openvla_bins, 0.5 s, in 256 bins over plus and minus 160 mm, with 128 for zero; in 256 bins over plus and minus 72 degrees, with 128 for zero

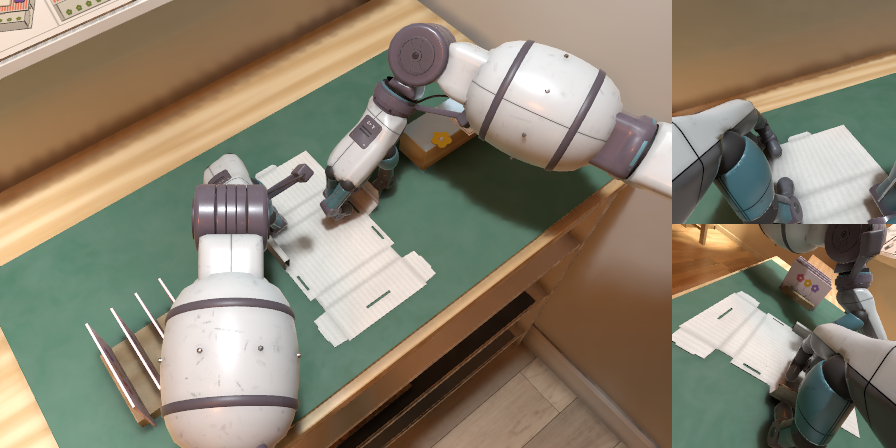R 36 -33 928, -1 56 83, -80 49 -34, 19, tips 24 30 133, 25 86 135, 9 54 93. L -119 -31 937, 27 30 91, 63 67 -41, 20, tips 26 -30 131, 25 -87 134, 9 -54 91. Base. Camera 1579, -2 -54 -84

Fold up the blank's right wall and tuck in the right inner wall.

110 137 115 125 125 130 51 128 126 128 128 129 128 128 128 128 128 128 128 128 128 128 47 128 128 128 128 128 128 128 128 128 128 128 128
